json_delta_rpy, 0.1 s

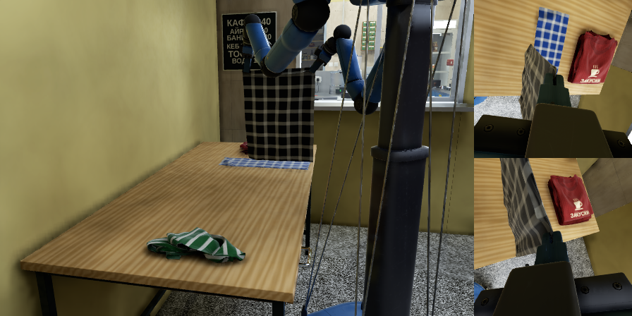R 555 -136 1313, 73 13 -67, 59 -62 52, 3. L 741 120 1318, 37 -5 -93, 75 -57 32, 2. Base. Camera -991 957 1359, 88 -40 -25, -41 -91 -2

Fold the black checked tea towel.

{"right": {"grip": 0.00}, "left": {"grip": 0.00}, "base": {"forward": 1.1, "left": -2.0, "turn_left": -0.9}}
